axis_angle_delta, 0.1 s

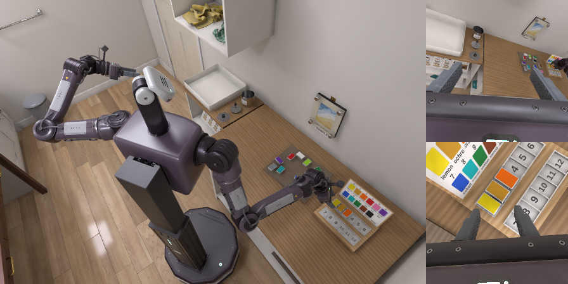R 292 -666 83, 8 -54 -84, -99 -15 0, 54. L 371 367 543, 57 -66 -48, -56 -75 36, 110. Base. Camera -377 -484 1260, 53 34 -78, 41 -90 -11

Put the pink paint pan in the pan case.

right position: 0.5 3.4 -0.1; rotation: 0.00 0.01 1.00 14.9
left position: 0.1 0.0 0.0
base: 0.0 0.0 0.0
